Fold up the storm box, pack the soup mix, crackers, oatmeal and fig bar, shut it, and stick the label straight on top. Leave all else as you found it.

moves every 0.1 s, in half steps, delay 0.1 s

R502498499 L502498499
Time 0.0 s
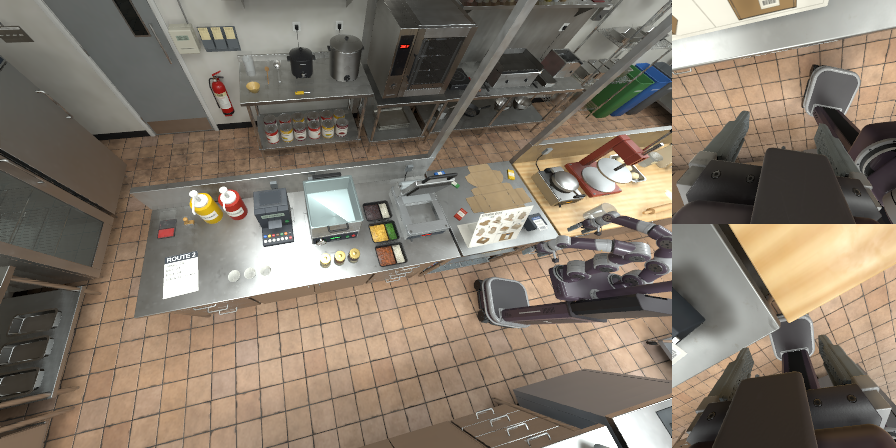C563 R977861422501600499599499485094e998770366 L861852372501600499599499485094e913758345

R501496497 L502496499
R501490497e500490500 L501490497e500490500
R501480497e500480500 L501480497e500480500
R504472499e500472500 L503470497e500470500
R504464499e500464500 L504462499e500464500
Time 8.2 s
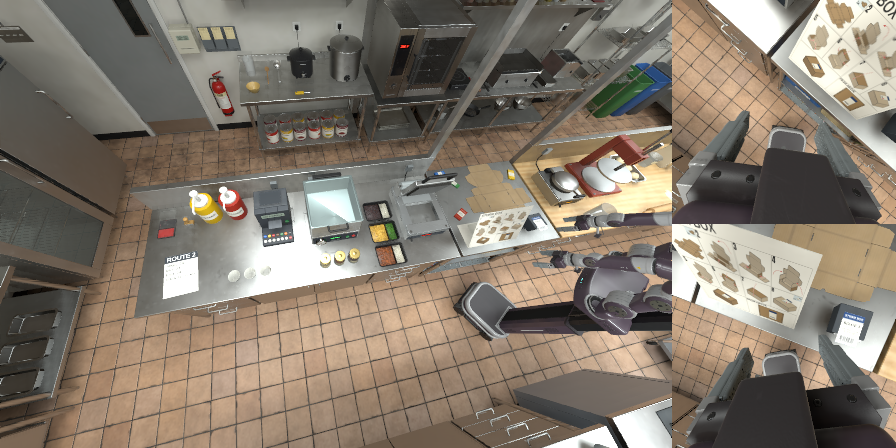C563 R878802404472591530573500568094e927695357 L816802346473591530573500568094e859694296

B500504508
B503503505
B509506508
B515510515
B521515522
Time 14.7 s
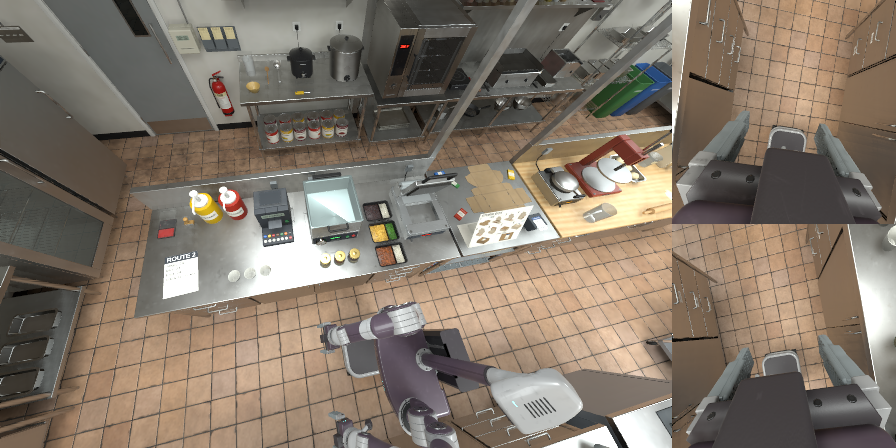C563 R502802244460591492482500598094e569695259 L517802160460592493482500598094e583694169

B518501500
B512500500
B506500500
hold
hold
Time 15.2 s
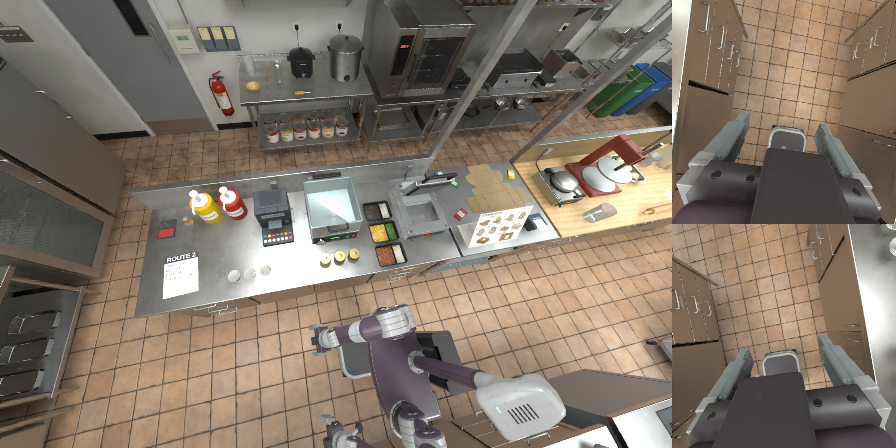C563 R494802242460591492482500598094e560695257 L509802158460591493482500598094e575694167

hold
hold
hold
hold
hold
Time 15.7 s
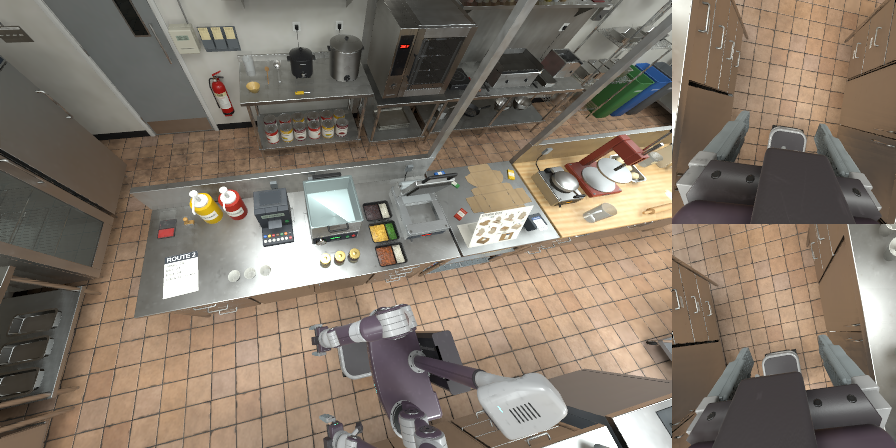C563 R494802242460591492482500598094e560695257 L510802158460591493482500598094e574694167

hold
hold
B501500500
B504500500
B509500500
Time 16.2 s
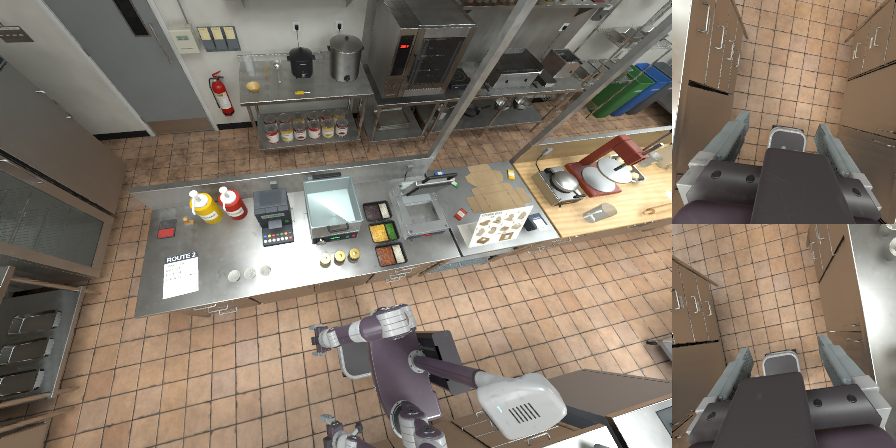C563 R494802242460591492482500598094e560695257 L509802158460591493482500598094e574694167

B513501500
B518501500
B522501500
B526501500
B529502500
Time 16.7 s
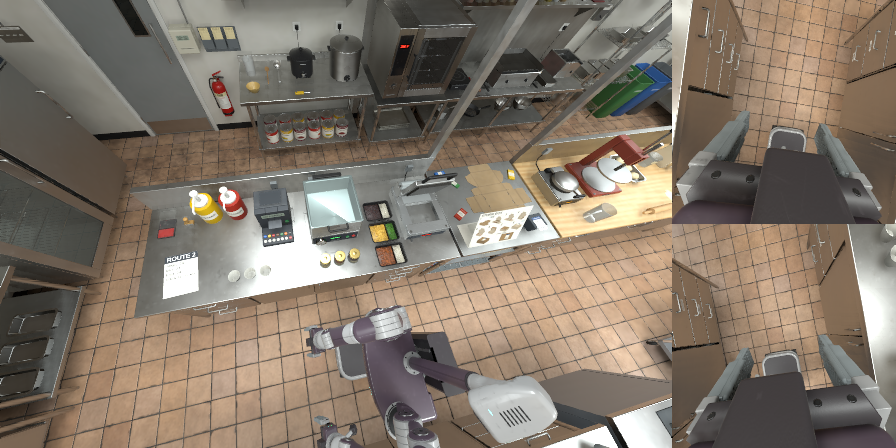C563 R487802240460591492482500598094e553695256 L502802157460591493482500598094e567694165

B533502500
B537502500
B541502501
B544502501
B547502500
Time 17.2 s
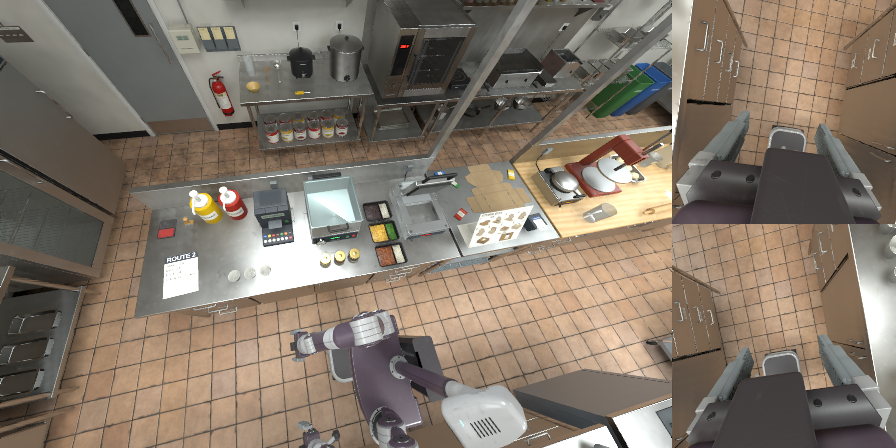C563 R470802236460591492482500598094e535695251 L485802153460591493482500598094e549694161

B551503500
B554503500
B557503500
B560503500
B562503500
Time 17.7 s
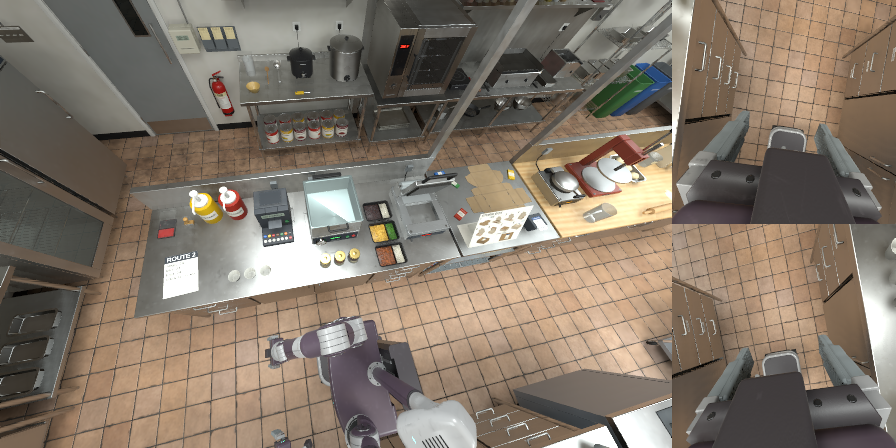C563 R443802230460591492482500598094e509695245 L459802146460591493482500598094e523694155

B564503501
B566503501
B569504500
B571504500
B571504500
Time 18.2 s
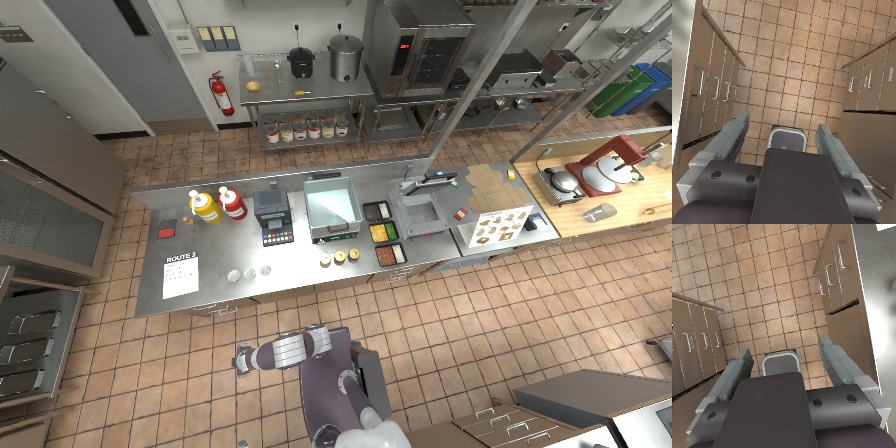C563 R410802222460591492482500598094e476695237 L426802139460591493482500598094e490694147

B573504501
B574504500
B575503500
B574503500
B575504501
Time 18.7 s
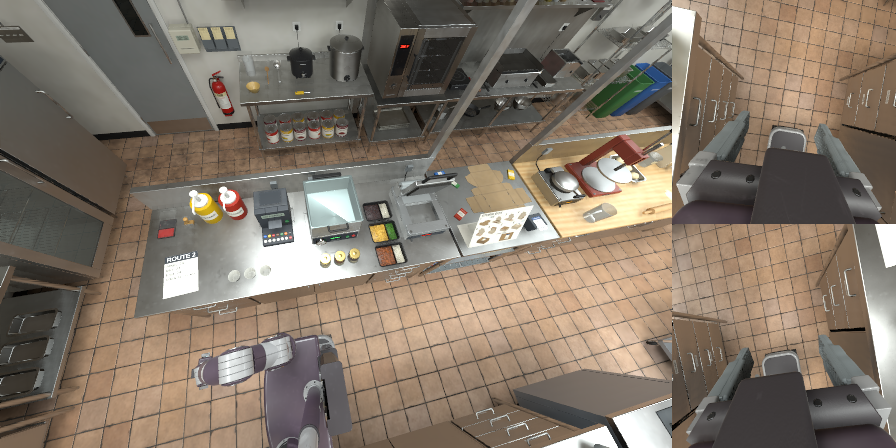C563 R373802213460591492482500598094e439695229 L389802129460591493482500598094e453694138

B575504501
B575504500
B574504500
B574504500
B572504501
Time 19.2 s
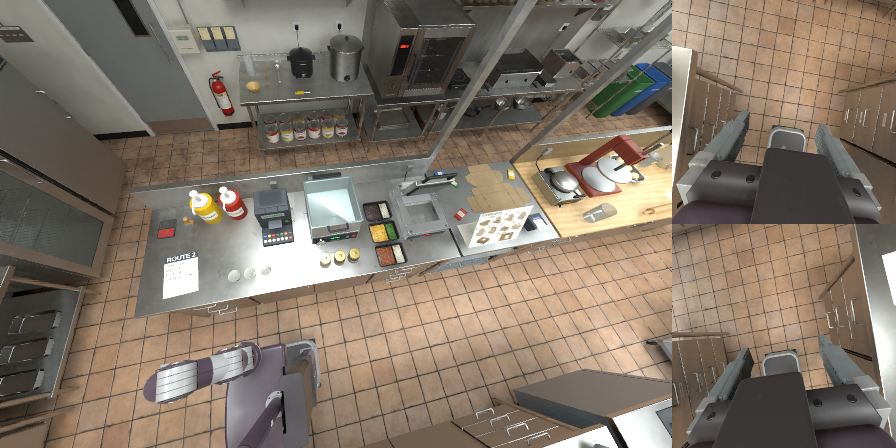C563 R335802204460591492481500598094e401695219 L351802120460591493481500598094e415694129

B571504500
B570503500
B567503500
B566503501
B563504501
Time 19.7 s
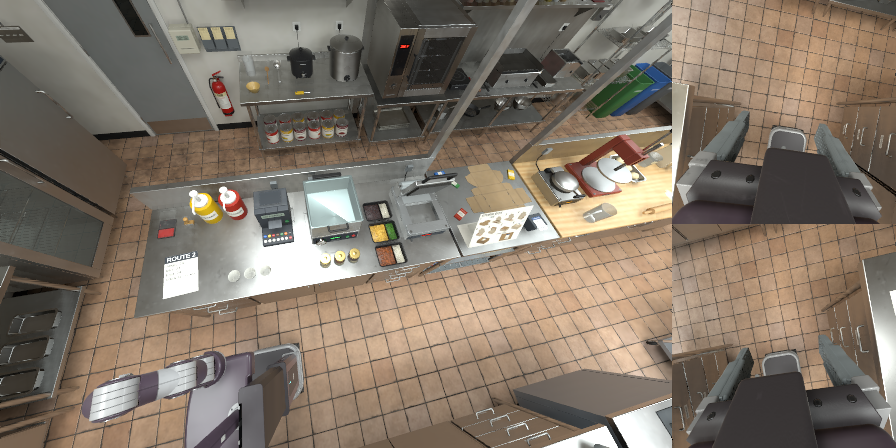C563 R299802195460591492481500598094e365695211 L315802111460591493481500598094e380694120

B562503500
B560503500
B557503500
B552503500
B550502500
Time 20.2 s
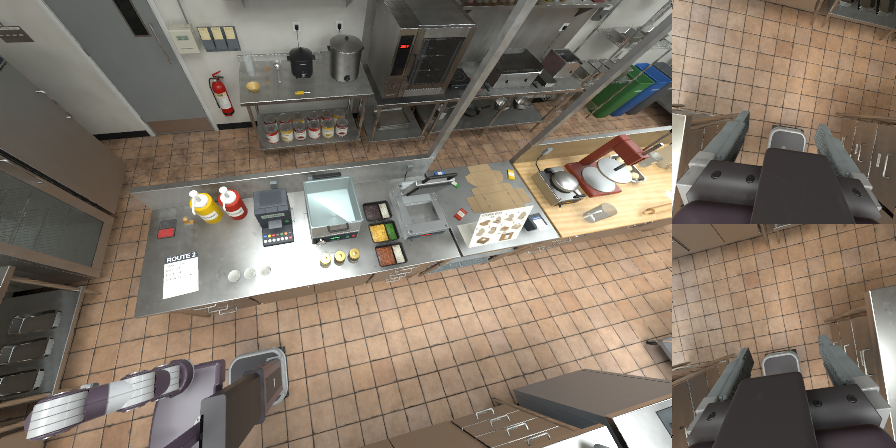C563 R268802187460591492481500598094e334695203 L284802104460592493481500598094e349694113

B547502500
B544502500
B540502501
B536502501
B532502500
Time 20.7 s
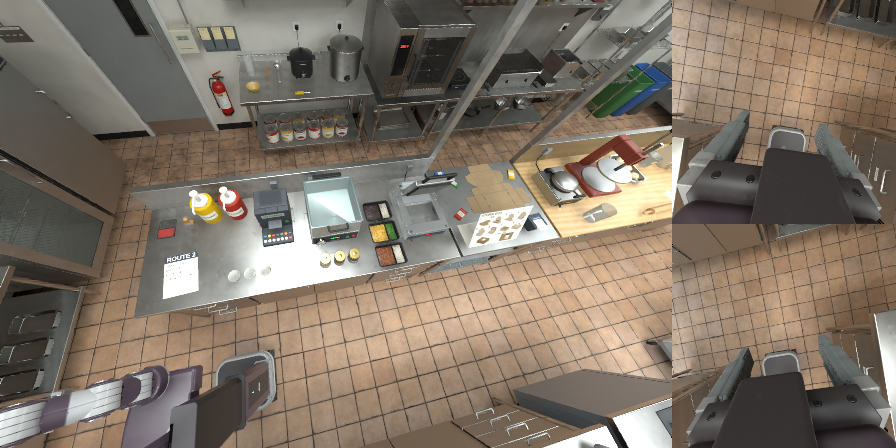C563 R244802182460591492481500598094e311695198 L261802098460591492481500598094e326694107

B528502500
B524501500
B521501500
B516501500
B511501500
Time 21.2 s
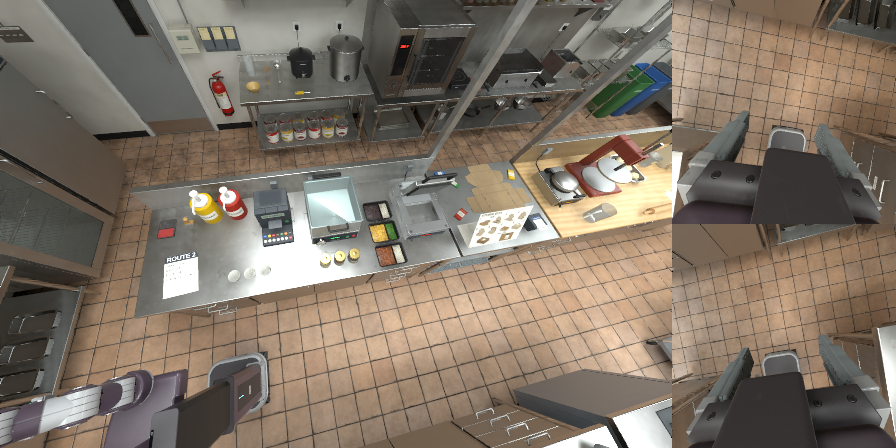C563 R231802178460591492481500598094e297695194 L247802095460591493481500598094e312694104

B508500500
hold
B503500498
B507501493
B513502488
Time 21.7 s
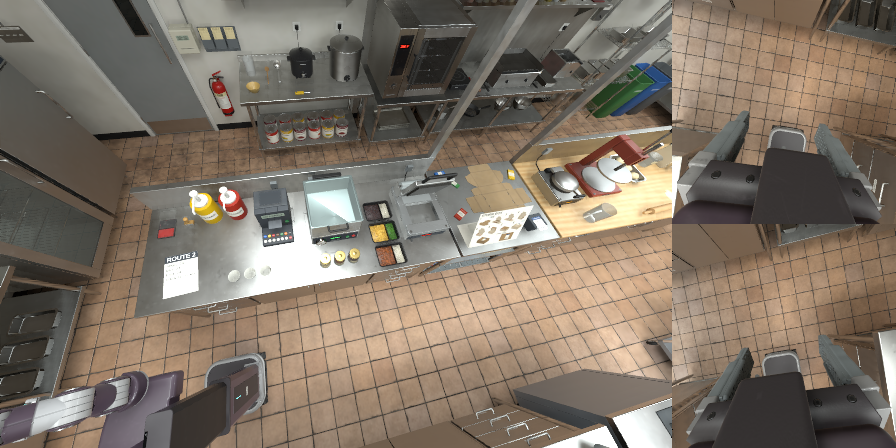C563 R227802177460591492481500598094e293695193 L243802094460591493481500598094e308694103

B518503483
B524504478
B531504472
B536505467
B540505463
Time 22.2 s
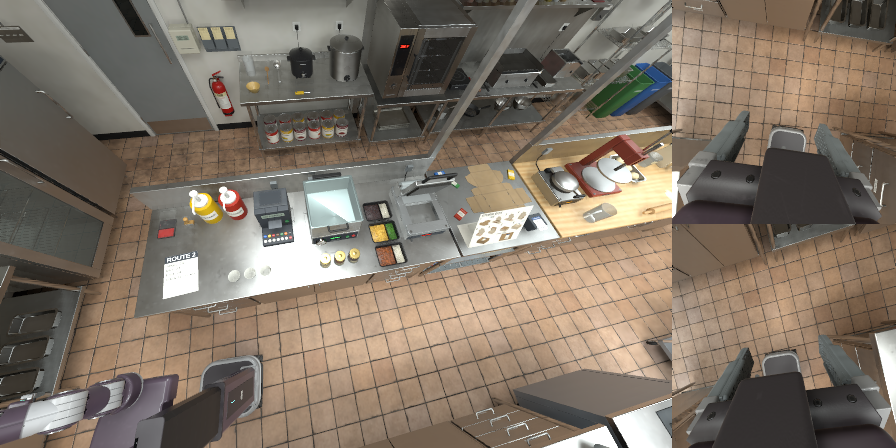C563 R219802181459591495488500599094e286695193 L230802097460591495488500599094e294694101

B545505458
B549505454
B554506450
B558507447
B562507443
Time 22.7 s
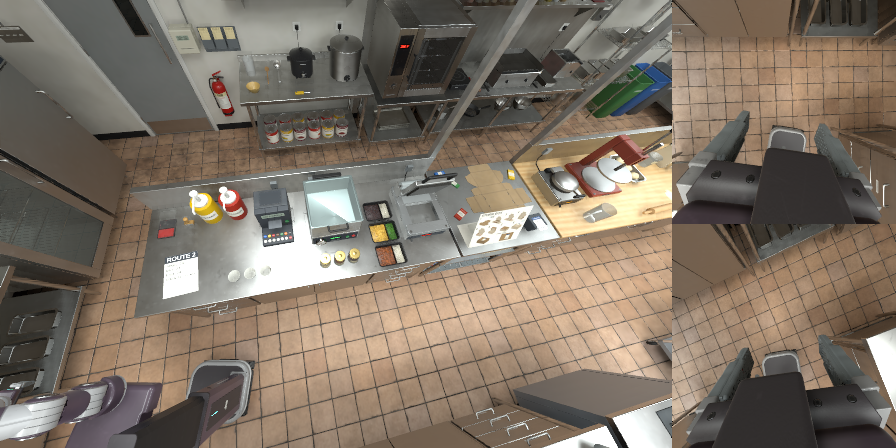C563 R202802192459591501504500600094e269695193 L199802107459591502504500600094e263694102

B564507441
B567507438
B569507436
B571506434
B572507433
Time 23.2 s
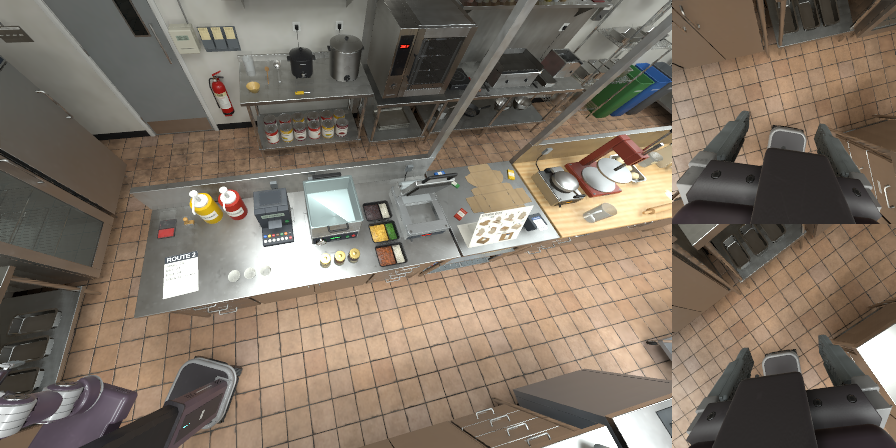C563 R180802211460591510525500597094e246695198 L158802129461591510525500597094e221694110

B573507433
B573507433
B574507432
B573507432
B571507435
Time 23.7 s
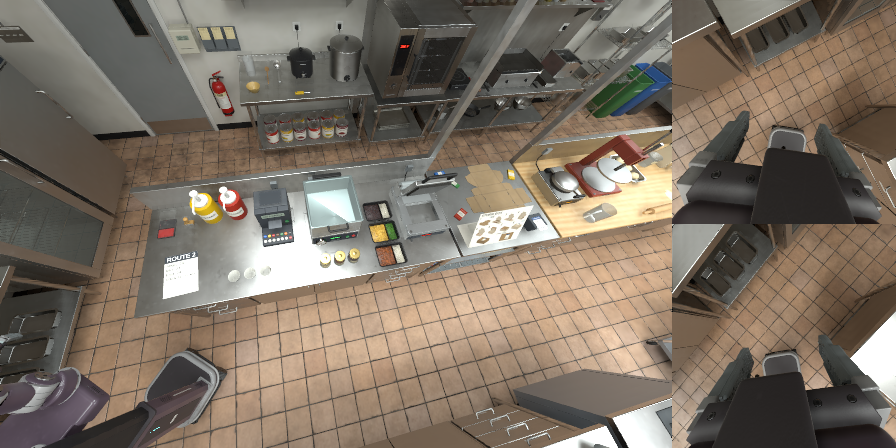C563 R161802239464591519548500588094e222695210 L120802164465591520548500588094e176694130

B570507436
B568507438
B566506439
B563506442
B559506445
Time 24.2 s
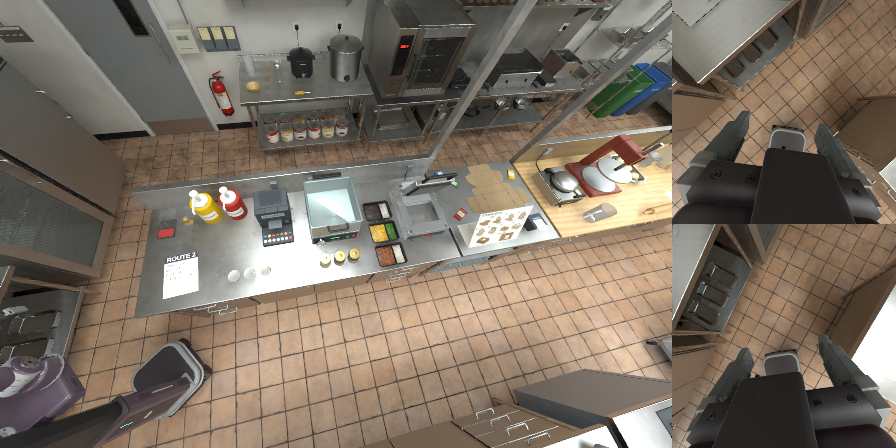C563 R150802268469591527567500574094e203695226 L093802205470591527567500574094e140694159

B555506449
B551506453
B547506456
B542505461
B538505465
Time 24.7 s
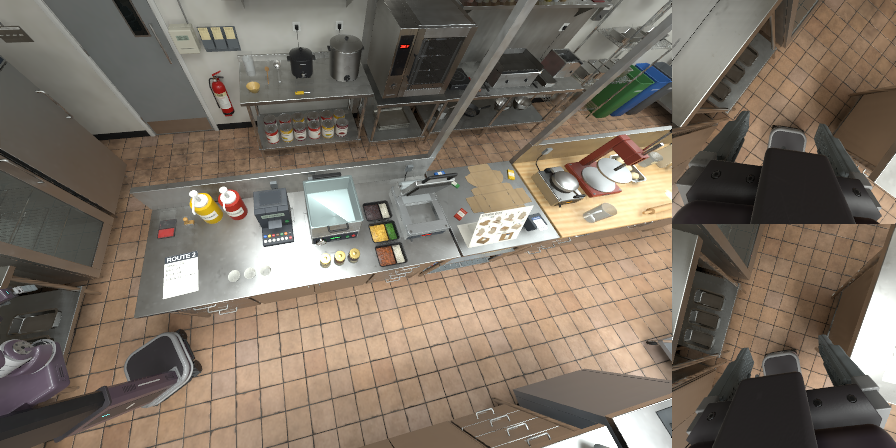C563 R146802293475591532579500561094e190695241 L079802241475591532579500561094e116694187

B533504470
B526504475
B521503480
B516502486
B510501491
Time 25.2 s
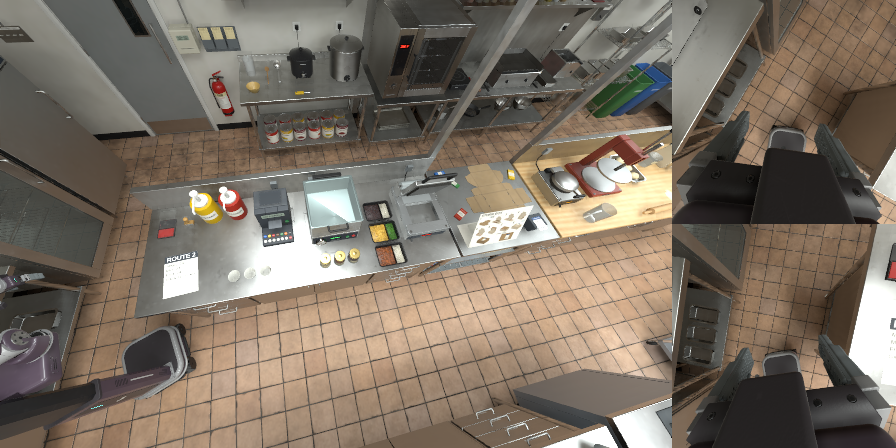C563 R146802307478591534585500553094e185695250 L074802262479592534585500552094e105694204

hold
hold
hold
hold
hold
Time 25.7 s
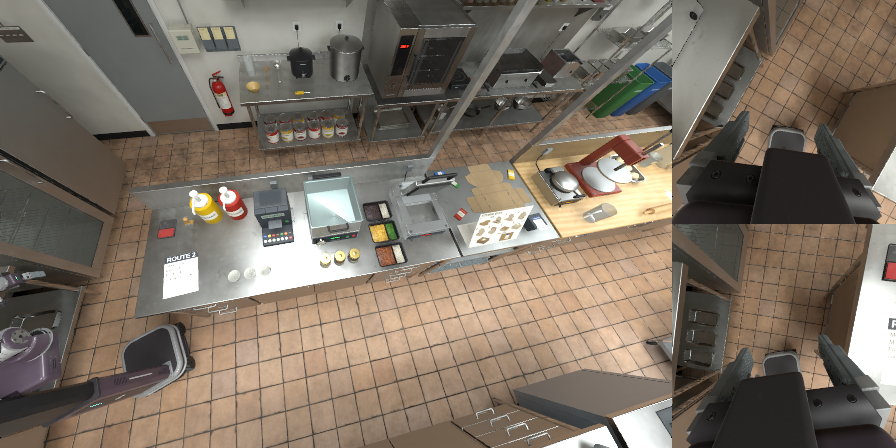C563 R147802309479591535586500551094e184695252 L074802265479591535586500551094e104694207

hold
B501500500
B504500499
B509499498
B514499497
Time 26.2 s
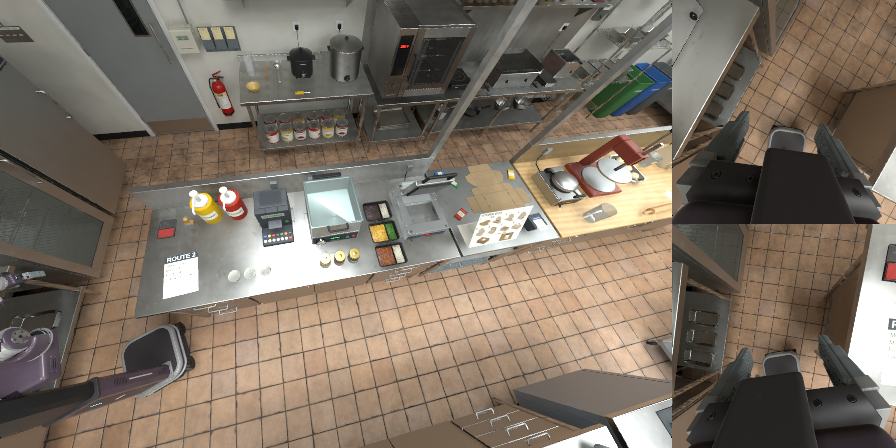C563 R146802309479591535586500551094e183695253 L073802266479591535586500551094e104694208

B518499496
B523499495
B528498495
B533497494
B536497492
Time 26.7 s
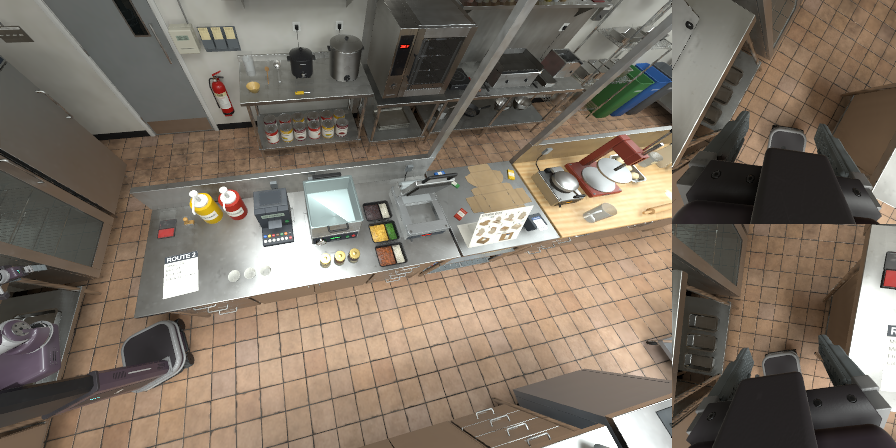C563 R143802318479591535587500550094e180695262 L070802276480591535587500550094e099694218

B541497491
B545497491
B548497490
B552496489
B556496489
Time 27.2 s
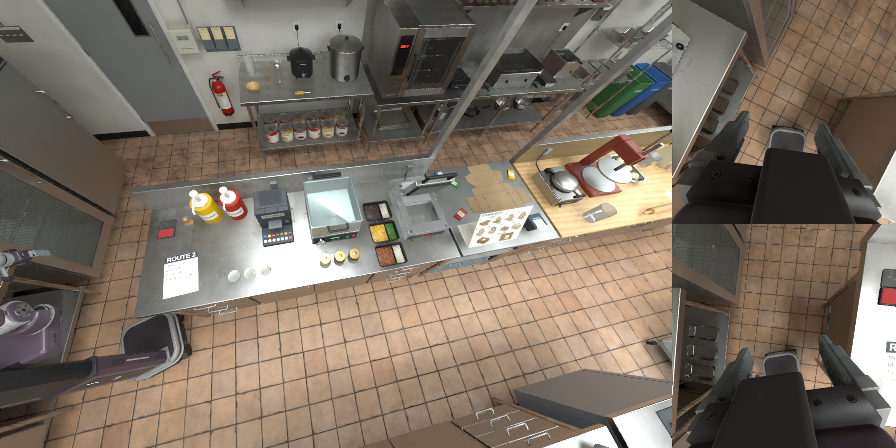C563 R138802339480591536588500547094e172695281 L063802298481591536588500547094e090694240

B559496488
B561495487
B564495487
B567495487
B569495486
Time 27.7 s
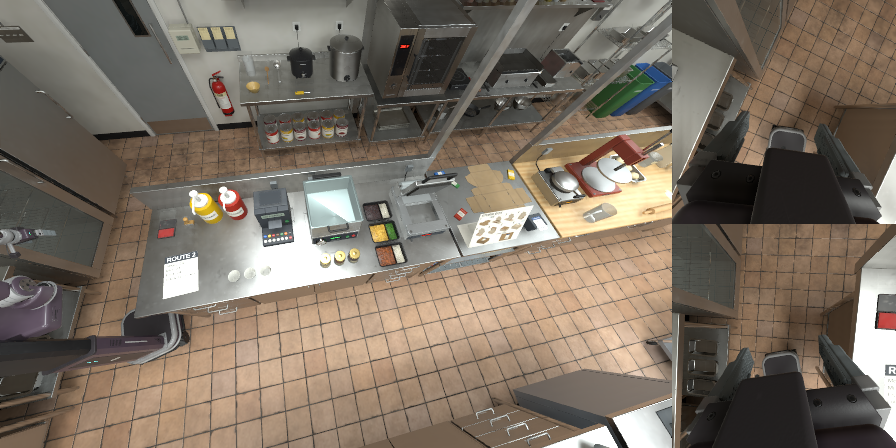C563 R131802364482591537590500544094e162695308 L054802327483591537590500544094e078694271

B571494485
B572494485
B573494485
B574494485
B574494485
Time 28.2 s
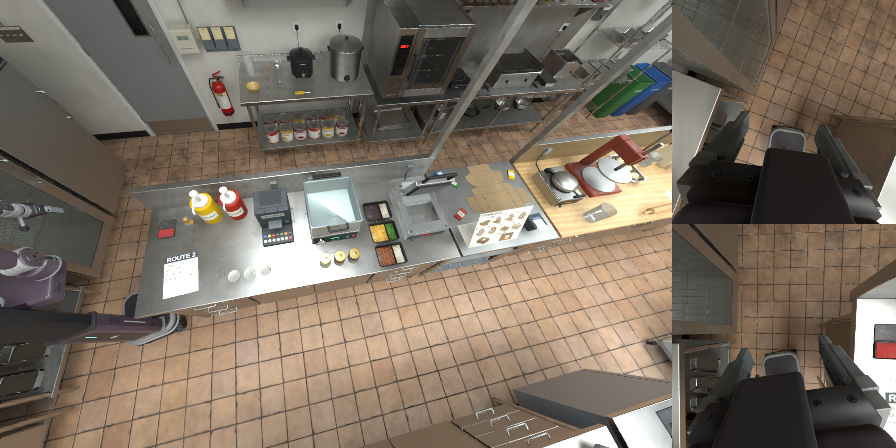C563 R123802402484591538592500538094e152695341 L044802370485591537592500538094e066694308

B574494484
B575494484
B575495485
B573495485
B572494485
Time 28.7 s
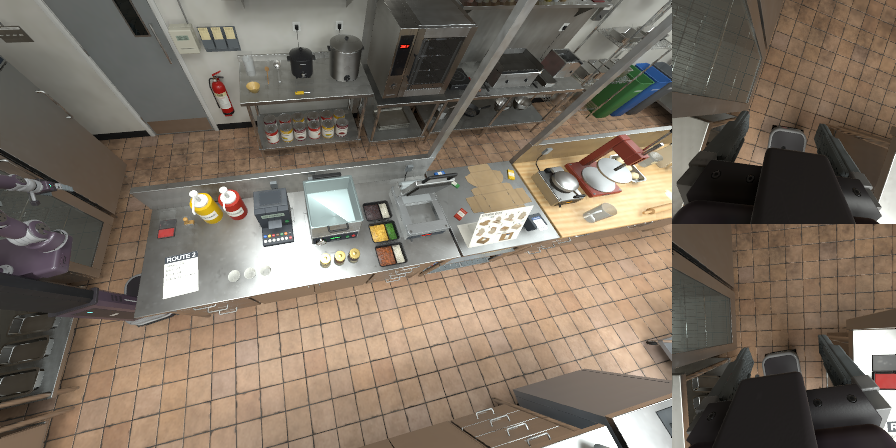C563 R118802440486591538594500533094e143695377 L037802411487591538594500533094e056694349

B571494485
B570495486
B568495486
B565495487
B563495487
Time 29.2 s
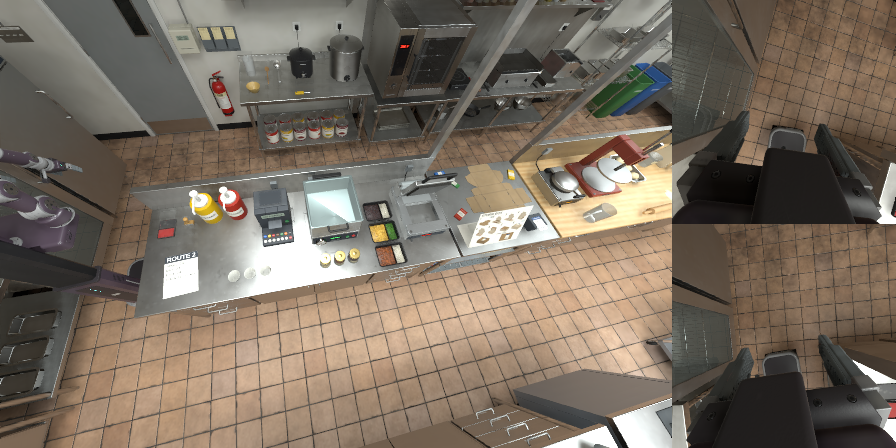C563 R114802475488591539596500528094e136695411 L033802451489591539596500528094e048694387

B561495487
B557496488
B554496489
B551496490
B547496490
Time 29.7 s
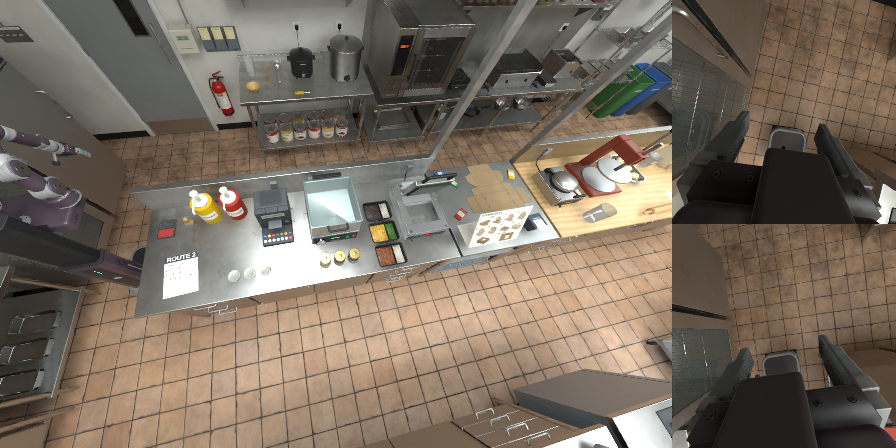C563 R113802505490591539597500524094e132695439 L030802485491591539597500524094e043694420

B542497491
B539498492
B535498493
B530498494
B526498495
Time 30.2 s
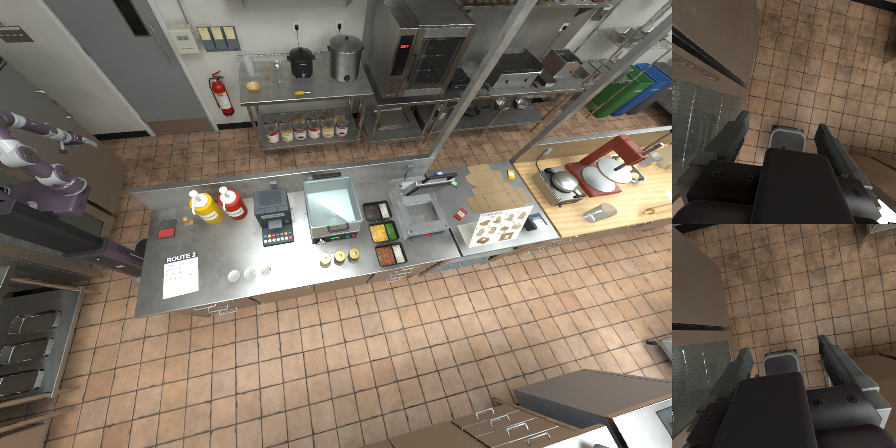C563 R113802526491591540598500521094e130695460 L030802508492591540598500521094e040694443

B522498496
B517499496
B512499497
B507500498
hold
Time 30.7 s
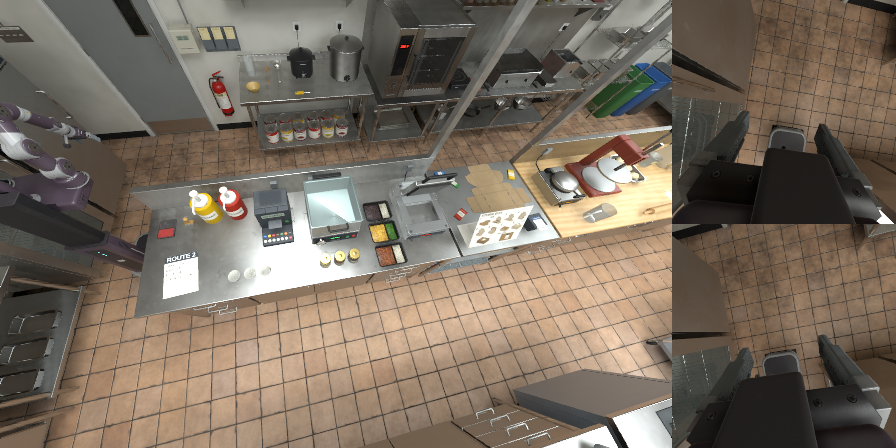C563 R113802536492591540598500519094e129695470 L030802520492592540598500519094e039694455

B504500497
B508499492
B515498485
B521498479
B527497473
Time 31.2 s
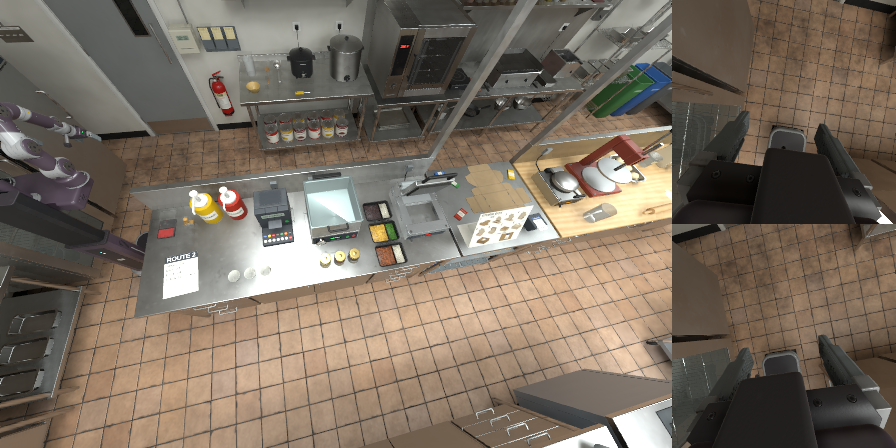C563 R115801538493591541599500517094e130695473 L031802524493591540599500517094e039694460

B532497468
B537496463
B542495458
B547494453
B552494449
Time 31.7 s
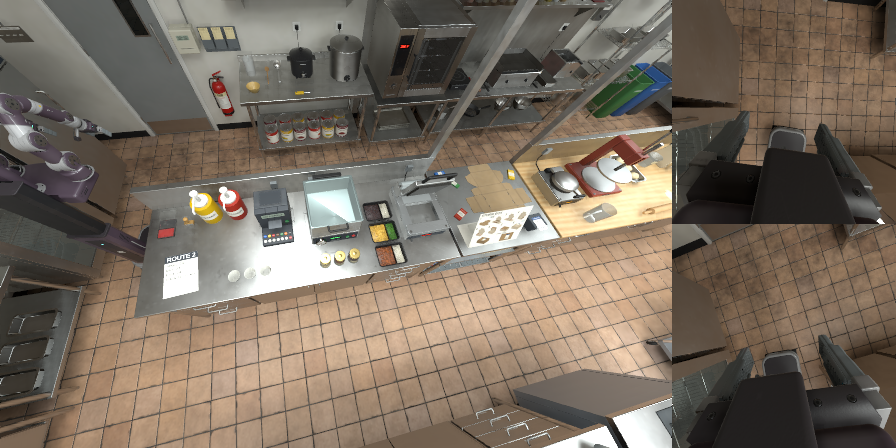C563 R127802552498591541600500505094e134695485 L042802548498591541600500505094e042694483

B556493445
B560492441
B562492438
B565491435
B567491433
